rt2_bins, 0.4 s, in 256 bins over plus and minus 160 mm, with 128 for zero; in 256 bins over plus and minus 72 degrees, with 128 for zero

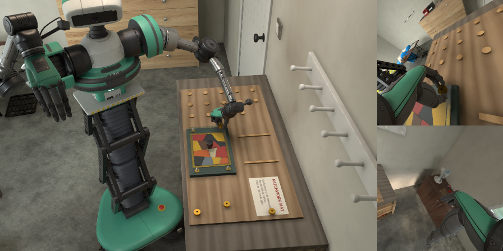R 508 -305 691, 0 0 -100, 100 0 0, 96, tips 15 -12 123, 21 106 124, 4 106 125, -13 107 122, -28 104 102. L 267 435 62, -5 0 -100, 100 0 -5, 21, tips 16 -28 125, 25 -64 125, 6 -65 125, -10 -41 57, -22 -41 52. Base. Camera 1401 -438 1319, -64 39 -66, 54 84 -4

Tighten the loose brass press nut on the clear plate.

0 128 128 128 128 128 128 0 128 128 128 128 128 128 128 128 128 128 128 128 128 128 128 128 128 127 128 128 205 183 128 131 128 128 126 128 128 125 128 128 128 129 128 129 129 128 128 128
